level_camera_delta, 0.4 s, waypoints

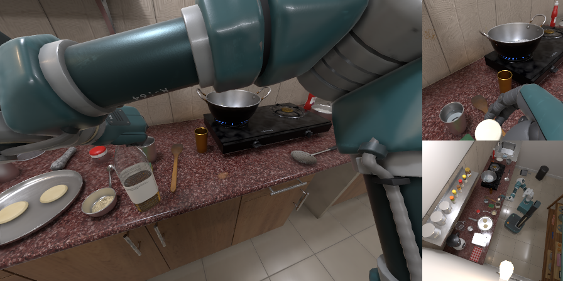R -213 182 278, -49 76 43, 67 1 74, 35, tips 15 19 125, 24 70 125, 6 70 125, -10 40 67, -22 39 60. Base. Head 2 35. Camera 1295, 0 58 82, 100 0 0

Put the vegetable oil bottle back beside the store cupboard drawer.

R500500500500500500493t500501500i500493500m500493500r500501500l501500500 B500500500
